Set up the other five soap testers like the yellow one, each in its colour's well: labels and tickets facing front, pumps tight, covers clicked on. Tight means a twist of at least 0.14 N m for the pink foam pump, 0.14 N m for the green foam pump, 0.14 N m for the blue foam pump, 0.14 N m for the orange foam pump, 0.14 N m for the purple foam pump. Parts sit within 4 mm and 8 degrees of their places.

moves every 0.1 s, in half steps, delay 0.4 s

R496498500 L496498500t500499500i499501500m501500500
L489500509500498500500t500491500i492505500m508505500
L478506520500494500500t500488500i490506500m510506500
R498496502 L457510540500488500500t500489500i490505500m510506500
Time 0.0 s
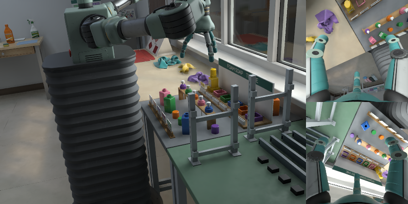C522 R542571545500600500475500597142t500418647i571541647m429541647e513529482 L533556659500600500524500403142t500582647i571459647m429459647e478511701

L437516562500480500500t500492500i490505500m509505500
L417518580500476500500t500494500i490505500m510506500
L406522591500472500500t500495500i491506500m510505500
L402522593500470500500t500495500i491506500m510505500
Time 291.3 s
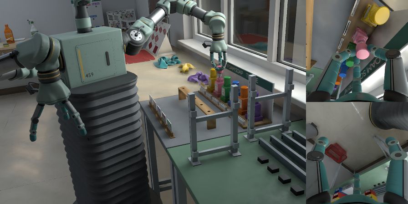C522 R421595453500600500582500557142t500418647i571541647m429541647e353554457 L576614637503600498530501595021t500536647i507495647m492494647e519529673

L498532500
L496530500
L496524500
L496516500
L498510500
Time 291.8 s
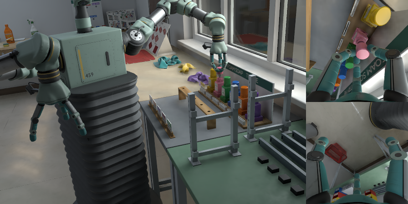C522 R421595453500600500582500557142t500418647i571541647m429541647e353554457 L576617638503600498530501595021t500536647i507495647m492494647e520530673

L498504500
hold
hold
hold
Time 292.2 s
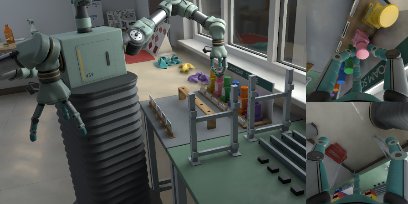C522 R421595453500600500582500557142t500418647i571541647m429541647e353554457 L576622638503600498530501595021t500536647i507495647m492494647e521532673

Lt500507500i508495500m492495500
Lt500510500
Lt500512499i508495499m492495499
Lt500505500i508495499m492495499
Lt500496500i510495499m490495499
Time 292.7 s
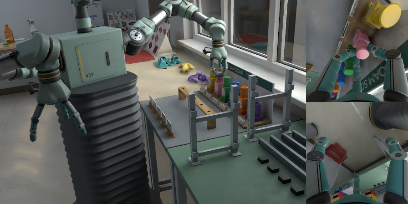C522 R421595453500600500582500557142t500418647i571541647m429541647e353554457 L576623638503600498530501595021t500536647i507495647m492494647e522533673

Lt500493501i512494501m488494501
Lt500494500i513493501m487493501
Lt500497500i512494501m489494501
hold
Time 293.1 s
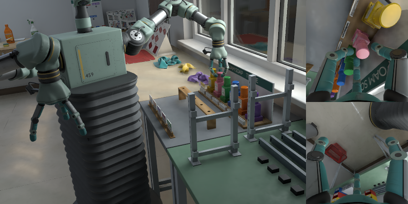C522 R421595453500600500582500557142t500418647i571541647m429541647e353554457 L576623637503600498530501595041t500547646i515490646m484489646e522533673

hold
hold
hold
L501498510500500502500
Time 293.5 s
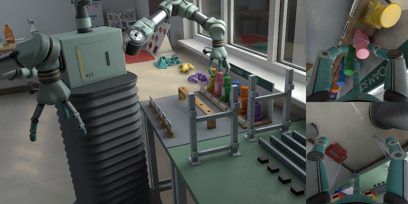C522 R421595453500600500582500557142t500418647i571541647m429541647e353554457 L576623638503600498530501595057t500540646i530482647m470482647e522533673

L504498518502500504500
L506498522
L506496518504500504500
L501496512
hold
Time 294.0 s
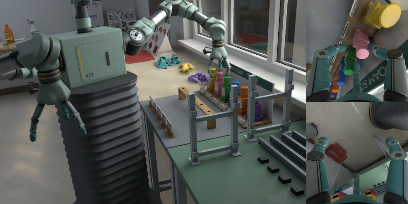C522 R421595453500600500582500557142t500418647i571541647m429541647e353554457 L576623638503600498530501595062t500540646i534481647m466480647e522533673

hold
hold
Lt500496500i496502500m504503500
Lt500495500
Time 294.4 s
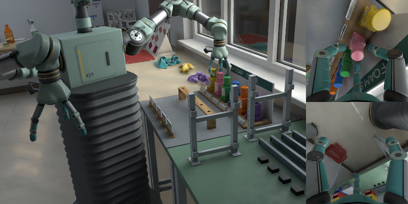C522 R421595453500600500582500557142t500418647i571541647m429541647e353554457 L577623641500600500530500595062t500540646i534481647m466480647e522533673

Lt500495500i496503500m505503500
Lt500495500i496503500m505503500
Lt500495500i496502500m505503500
Lt500495500i495502500m505503500
Lt500495500i495502500m505503500
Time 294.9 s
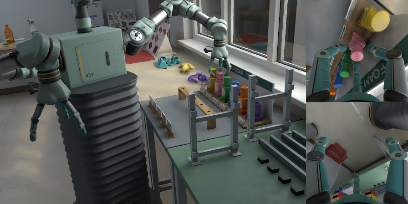C522 R421595453500600500582500557142t500418647i571541647m429541647e353554457 L577623641500600500530500595056t500537646i531482647m469482647e522532673

Lt500495500i496503500m505503500
Lt500495500i496503500m505503500
Lt500495500i496503500m505503500
Lt500495500i496502500m505503500
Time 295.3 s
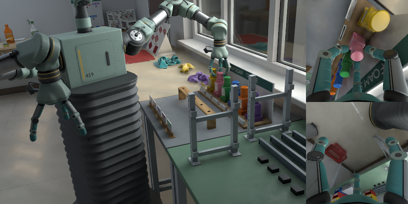C522 R421595453500600500582500557142t500418647i571541647m429541647e353554457 L577623641500600500530499595044t500530646i527485647m474485647e522532673

Lt500495500i495502500m501500500
Lt500499500i498501500m503502499
Lt500488495i485509492m517510491
Lt500480489i475515484m528517482
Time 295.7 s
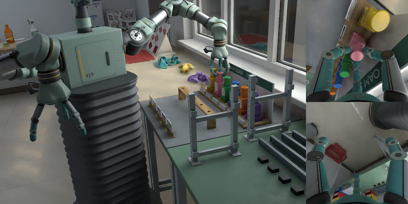C522 R421595453500600500582500557142t500418647i571541647m429541647e353554457 L577623641500600500530500595032t500524646i522488647m480488647e522532673

Lt500478489i473515483m528517482
L498498500t500479489i474514484m526516483
L498506500
L498516500
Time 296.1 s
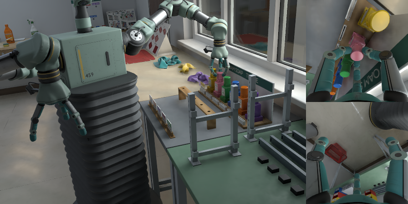C522 R421595453500600500582500557142t500418647i571541647m429541647e353554457 L577623641500600500530499595029t500523647i520489647m481489647e522532673

L498522502
L496526502t500478488i471516481m529519480
L498526502t500475486i468517478m532520476
Lt500472484i466519475m535521473
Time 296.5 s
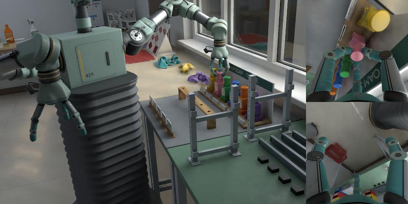C522 R421595453500600500582500557142t500418647i571541647m429541647e353554457 L578623641500600500530500595026t500521646i519490646m483489646e523533672

L498512502
L496500500
L496490500
L496482502
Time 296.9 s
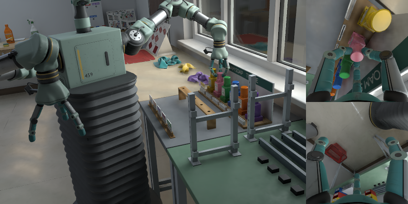C522 R420595453500600500582500557142t500418647i571541647m429541647e353554457 L578624641501600500530499595026t500521645i519490645m483489646e523533672

L496482502
Lt500477488i471516481m529518480
Lt500480490i474513484m525516483
L498494500
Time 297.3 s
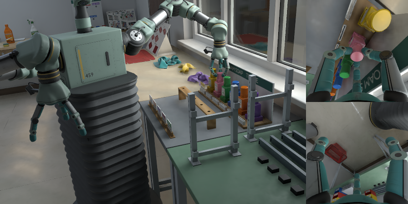C522 R421595453500600500582500557142t500418647i571541647m429541647e353554457 L578624641500600501530499595026t500521645i519490645m483489646e523533672

Lt500477488i471515481m529518480
Lt500474486i468517477m532520476
Lt500472484i465519474m534521473
hold
